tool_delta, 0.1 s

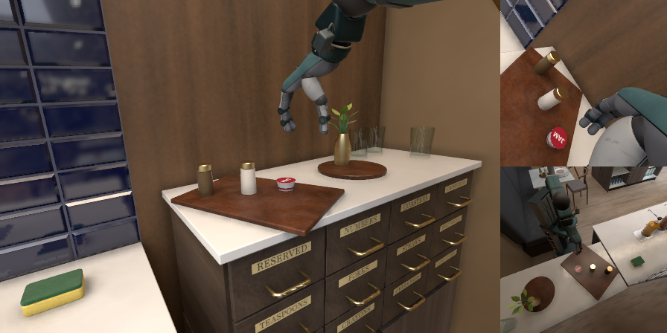R 107 56 537, 13 98 11, -65 0 76, 70, tips 15 4 124, 21 89 125, 4 89 125. Camera 228, -1 24 97, 100 5 0

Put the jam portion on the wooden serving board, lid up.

done
